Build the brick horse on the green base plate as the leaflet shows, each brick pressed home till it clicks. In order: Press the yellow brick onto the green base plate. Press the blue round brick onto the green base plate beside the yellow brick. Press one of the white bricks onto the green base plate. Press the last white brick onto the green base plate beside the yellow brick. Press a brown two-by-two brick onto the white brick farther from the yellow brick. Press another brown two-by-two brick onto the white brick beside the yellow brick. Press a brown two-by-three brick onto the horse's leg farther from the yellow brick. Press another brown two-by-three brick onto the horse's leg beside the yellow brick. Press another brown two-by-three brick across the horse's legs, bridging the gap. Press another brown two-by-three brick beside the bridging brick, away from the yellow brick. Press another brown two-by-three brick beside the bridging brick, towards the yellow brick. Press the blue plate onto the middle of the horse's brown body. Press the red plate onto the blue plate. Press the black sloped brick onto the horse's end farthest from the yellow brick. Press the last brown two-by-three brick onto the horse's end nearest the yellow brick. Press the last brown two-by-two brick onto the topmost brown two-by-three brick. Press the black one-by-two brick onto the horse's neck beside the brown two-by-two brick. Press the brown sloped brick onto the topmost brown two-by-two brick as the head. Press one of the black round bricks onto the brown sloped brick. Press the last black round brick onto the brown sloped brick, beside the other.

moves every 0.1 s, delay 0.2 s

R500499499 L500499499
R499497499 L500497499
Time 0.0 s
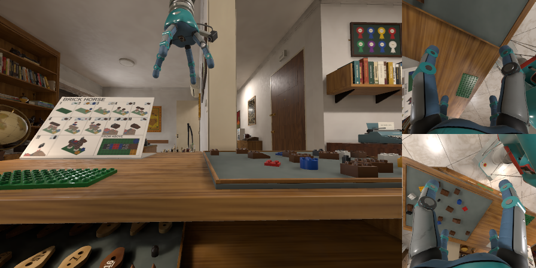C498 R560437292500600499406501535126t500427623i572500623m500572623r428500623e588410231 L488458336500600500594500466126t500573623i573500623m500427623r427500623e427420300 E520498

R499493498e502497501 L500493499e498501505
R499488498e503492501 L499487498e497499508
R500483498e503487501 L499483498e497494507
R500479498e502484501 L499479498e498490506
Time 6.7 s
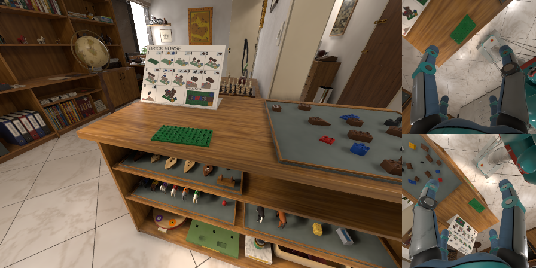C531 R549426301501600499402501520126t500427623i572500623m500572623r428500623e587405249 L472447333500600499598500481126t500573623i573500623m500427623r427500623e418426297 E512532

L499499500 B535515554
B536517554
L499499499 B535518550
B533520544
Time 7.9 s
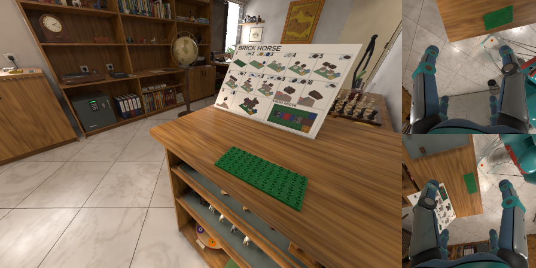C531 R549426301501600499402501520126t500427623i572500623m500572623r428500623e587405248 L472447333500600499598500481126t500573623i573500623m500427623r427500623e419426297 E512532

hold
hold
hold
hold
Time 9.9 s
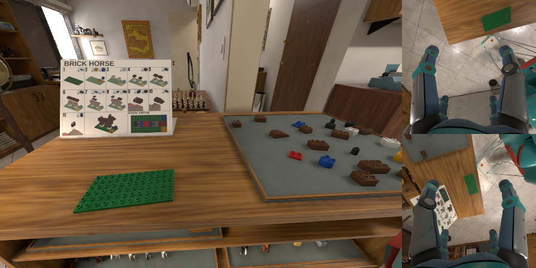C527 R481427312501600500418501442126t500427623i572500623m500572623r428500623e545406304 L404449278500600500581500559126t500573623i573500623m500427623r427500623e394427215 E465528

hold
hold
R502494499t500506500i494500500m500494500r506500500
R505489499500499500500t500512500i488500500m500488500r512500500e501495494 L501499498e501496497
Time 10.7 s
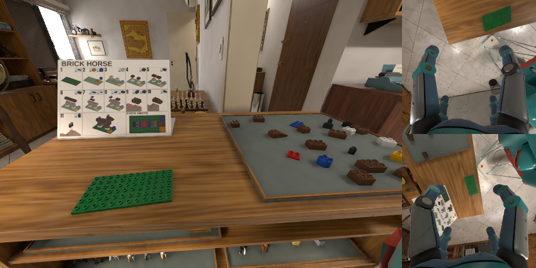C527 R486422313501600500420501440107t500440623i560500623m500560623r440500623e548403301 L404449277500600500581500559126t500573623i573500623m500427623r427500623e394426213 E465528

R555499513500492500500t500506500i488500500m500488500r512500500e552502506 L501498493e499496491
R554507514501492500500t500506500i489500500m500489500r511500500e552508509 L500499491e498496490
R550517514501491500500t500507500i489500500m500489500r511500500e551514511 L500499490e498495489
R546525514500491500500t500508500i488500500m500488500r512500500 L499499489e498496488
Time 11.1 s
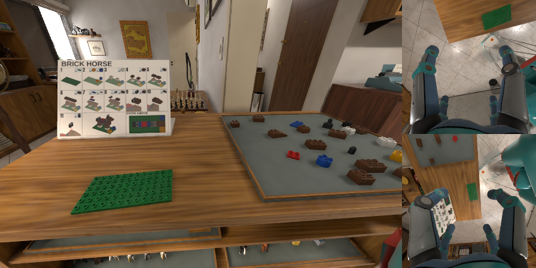C527 R508422319501600500427500431087t500447623i547500623m500547623r453500623e569404303 L404449274500600500581500559126t500573623i573500623m500427623r427500623e394424209 E465528

R543530514500490500500t500508500i488500500m500488500r512500500 L499498488e498495488
R541534514500490500500t500509500i488500500m500488500r512500500 L500498488e497496487
R539537513500490500500t500510500i495500500m500495500r505500500 L500498487e497498487
R537539513500489500500t500512500i494500500m500494500r506500500 L499499485
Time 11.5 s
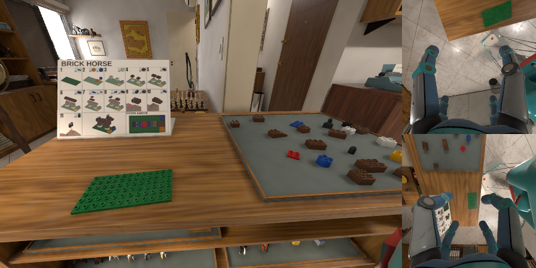C527 R527435325500600500438500421065t500456623i534500623m500535623r466500623e590414308 L404449269500600500581500559126t500573623i573500623m500427623r427500623e393422204 E465528

R535540512500488500500t500512500 L499499485
R534541512500489500500t500504499i491500498m500491498r509500498 L499498485
R534542511501489500500t500512496i478500492m500478492r522500492 L499498484
R533543511501488500500t500503499i496500499m500496499r504500499 L499498483
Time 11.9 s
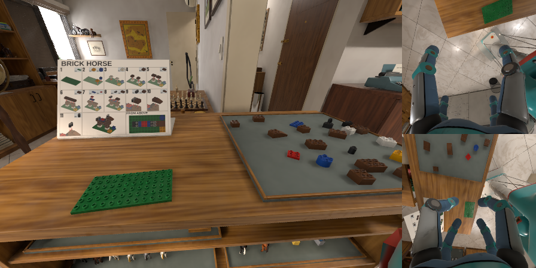C527 R542453331500600500452500412046t500469623i528500623m500529623r471500623e606428310 L403449263501600500581500559126t500573623i573500623m500427623r427500623e391422198 E465528

R532543510500488500500t500511497i489500496m500489496r511500496 L500499482
R532543510500488499500t500498502i511500504m500511504r489500504 L499499483
R532544510500487500500t500497502 L499499483
R532544509501487500500 L499499482
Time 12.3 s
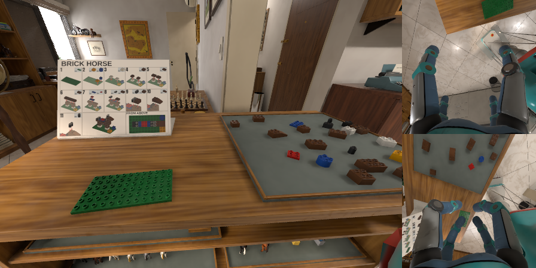C527 R556472335500600500469500405027t500477621i518500620m500518620r482500620e619442307 L403449256501600500581500559126t500573623i573500623m500427623r427500623e389422191 E465528

R531544508501488500500 L499498482
R532544508500488499500e519529482 L499498482
R532543508500488499500e517527481 L499499483
R532543508501487500500i501500500m500501500r499500500e515520478 L499499483
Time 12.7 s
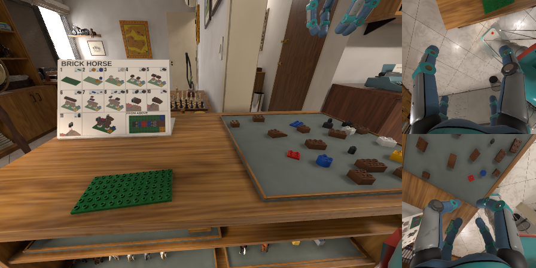C527 R570492339500600500487500401042t500472623i527500623m500527623r473500623e628455299 L402449249501600500581500559126t500573623i573500623m500427623r427500623e387423185 E465528

R534543507501488500500e514517476 L499498483
R535542506501488500500 L499498483
R536541505500488500500e510507478 L499499484
R538540504500489500500e507495480 L499499485
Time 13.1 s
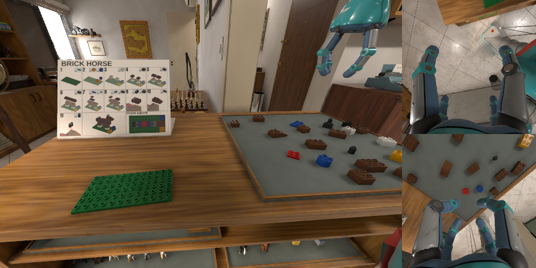C527 R584511343500600500506500400043t500472623i528500623m500528623r472500623e634463290 L402448242501600500581500559126t500573623i573500623m500427623r427500623e386425178 E465528

R539538503501489499500e504488484 L499499485
R541537502501489499500e502486488 L499499485
R543534500501490500500e501487490 L499499486
R546531498500490500500e500488493 L499499488
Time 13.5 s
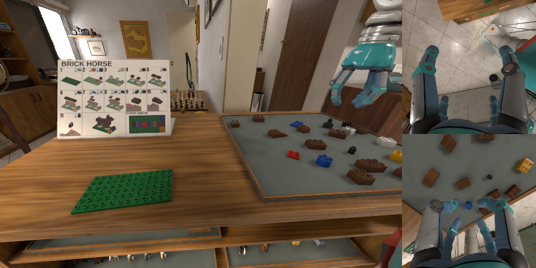C527 R601529344500600500522500403043t500472623i528500623m500528623r472500623e636459283 L402449235501600500581499559126t500573623i573500623m500427623r427500623e386426173 E465528

R549524495500490500500e499486493 L500498489
R550518492501491500500e499486492 L500498489
R552513488501492500500e499486491 L499499490
R551510485500492499500e499489493 L499499491
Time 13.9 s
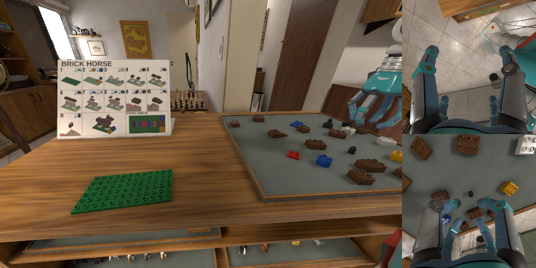C527 R622541342499600500536500407043t500472623i528500623m500528623r472500623e636453279 L401449230501600500581500559126t500573623i573500623m500427623r427500623e386427168 E465528

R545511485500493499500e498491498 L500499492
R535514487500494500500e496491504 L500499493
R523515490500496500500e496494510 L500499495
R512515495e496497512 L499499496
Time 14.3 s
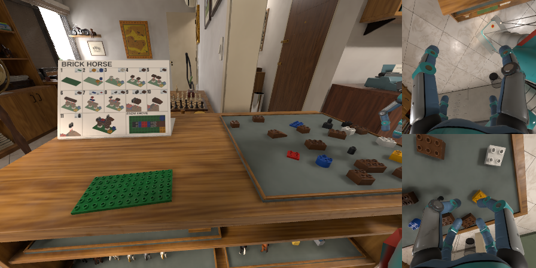C527 R641546336500600500545500411043t500472623i528500623m500528623r472500623e635449279 L401449227501600500581500559126t500573623i573500623m500427623r427500623e386428165 E465528

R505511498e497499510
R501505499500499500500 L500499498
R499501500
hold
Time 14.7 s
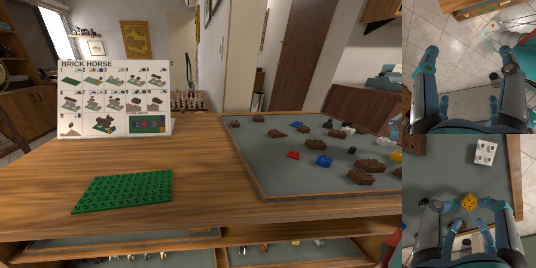C527 R645551335500600500547500412043t500472623i528500623m500528623r472500623e634449282 L401449226501600500581500559126t500573623i573500623m500427623r427500623e386429164 E465528

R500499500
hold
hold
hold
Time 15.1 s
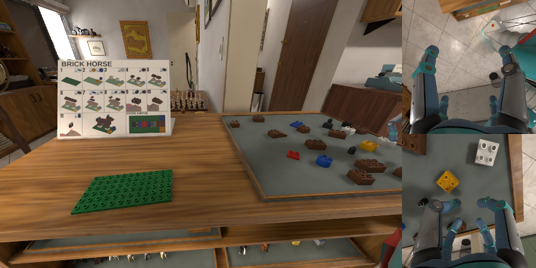C527 R645551335500600500547500412043t500472623i528500623m500528623r472500623e634449282 L401449226501600500581500559126t500573623i573500623m500427623r427500623e386429164 E465528

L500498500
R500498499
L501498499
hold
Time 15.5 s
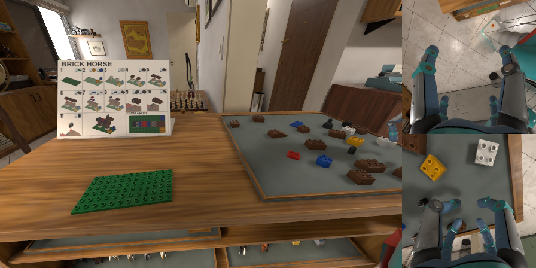C527 R645551335500600500547500412043t500472623i528500623m500528623r472500623e634449282 L401449226501600500581500559126t500573623i573500623m500427623r427500623e386428164 E465528

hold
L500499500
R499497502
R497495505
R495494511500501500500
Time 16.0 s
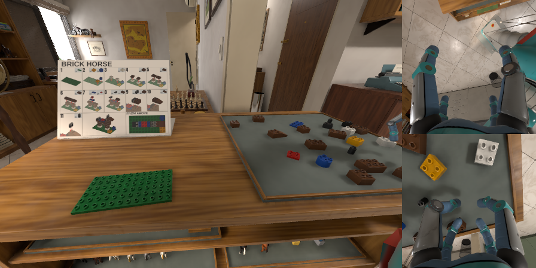C527 R645551335500600500547500412043t500472623i528500623m500528623r472500623e634448282 L401449226501600500581500559126t500573623i573500623m500427623r427500623e386428164 E465528

R492495518
R488496525500502500500
R485497530500503500500
R484498531500503500500
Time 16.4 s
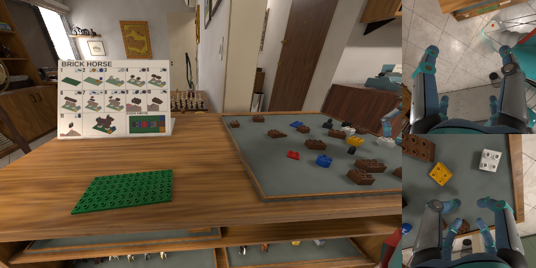C527 R642549341500600500546500411043t500472623i528500623m500528623r472500623e633449287 L401449226501600500581500559126t500573623i573500623m500427623r427500623e386428164 E465528

R486499528
R489501522500501500500
R493503515
R496504508
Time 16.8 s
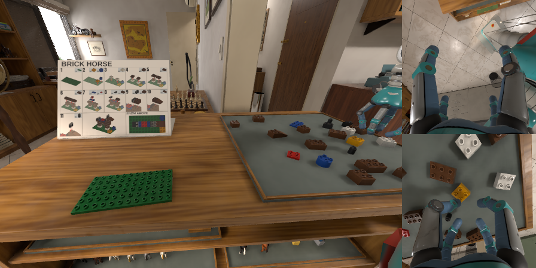C527 R635549353500600499543500410043t500472623i528500623m500528623r472500623e629451297 L401449226501600500581500559126t500573623i573500623m500427623r427500623e386428164 E465528

R498503503
R500501500
R501500499
hold
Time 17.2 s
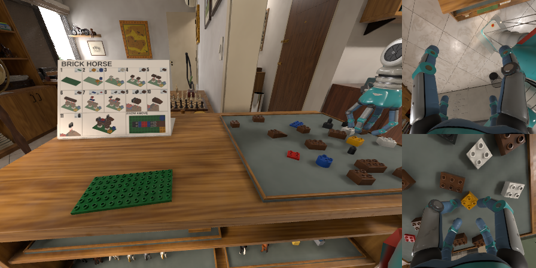C527 R634551357500600500543500410043t500472623i528500623m500528623r472500623e627452300 L401449226501600500581500559126t500573623i573500623m500427623r427500623e386428164 E465528

hold
R501508501t500501500m500499500
R502518502
R501520502
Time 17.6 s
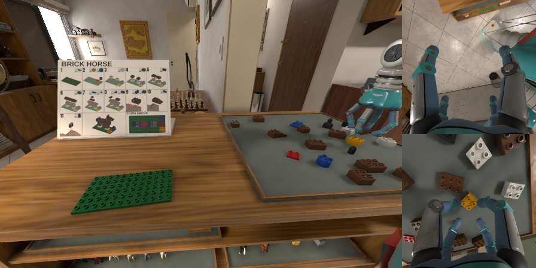C527 R634552357500600500543500410043t500472623i528500623m500528623r472500623e627453301 L401449226501600500581500559126t500573623i573500623m500427623r427500623e386428164 E465528

R500517501
R500512500501501500500
R501509498t500498501
hold
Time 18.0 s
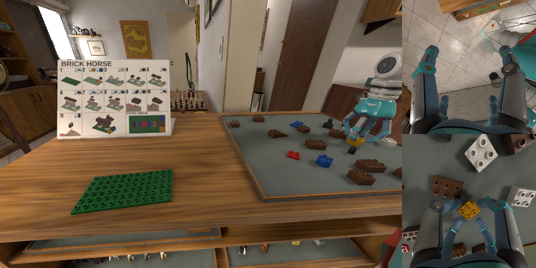C527 R634559358500600501543501410039t500475622i528500623m500527623r472500623e624455306 L401449226501600500581499559126t500573623i573500623m500427623r427500623e386428164 E465528

Rt500496502
R502508497t500495503
Rt500494503
R502507497
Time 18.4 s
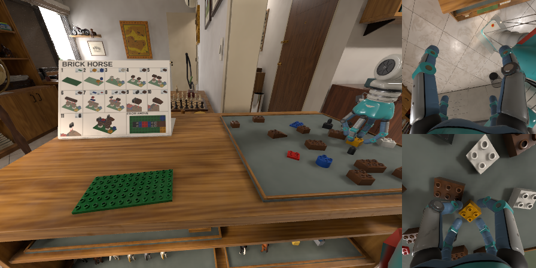C527 R634559358499600503542503409038t500476621i528500623m500527623r472500623e625455306 L401449226501600500581499559126t500573623i573500623m500427623r427500623e386429165 E465528

R502504497t500493504
R501500497t500493504
R501493498t500493504
R501487499
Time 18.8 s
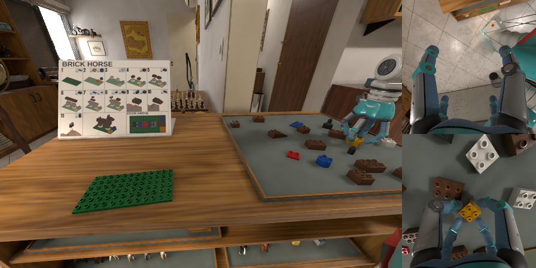C527 R634559358499600502542502409040t500474622i528500623m500527623r472500623e625454306 L401449226501600500581499559126t500573623i573500623m500427623r427500623e386429165 E465528

R500485500t500499500
R500487499t500504498
R500492500
hold
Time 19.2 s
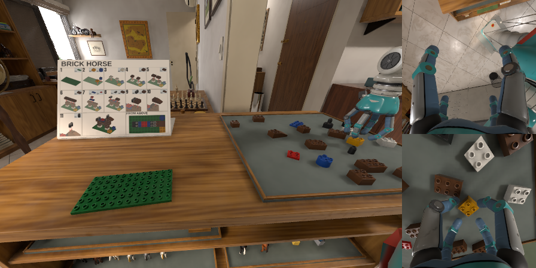C527 R634554357500600501542501409046t500468625i528500623m500527623r472500623e626453302 L401449226501600500581500559126t500573623i573500623m500427623r427500623e386428164 E465528

R500498500
hold
hold
hold
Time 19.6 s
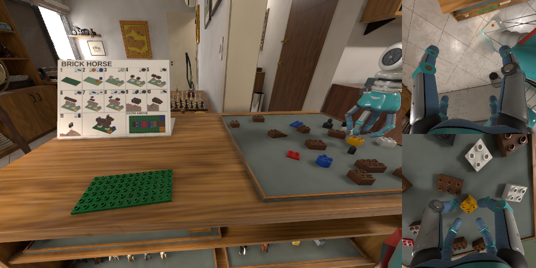C527 R634553357500600500542500409042t500472624i528500623m500527623r472500623e627453302 L401449226501600500581500559126t500573623i573500623m500427623r427500623e386428164 E465528

R500495499498500499500m500501500
R501492498497500499500
R501496498
R501503497
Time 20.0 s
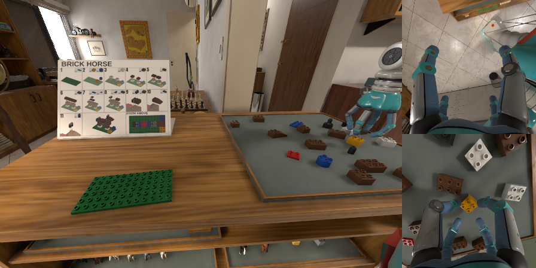C527 R634552357501600498542498409042t500472624i528500623m500528623r472500623e627452302 L401449226501600500581500559126t500573623i573500623m500427623r427500623e386428164 E465528

R501505498
hold
R500500500
hold
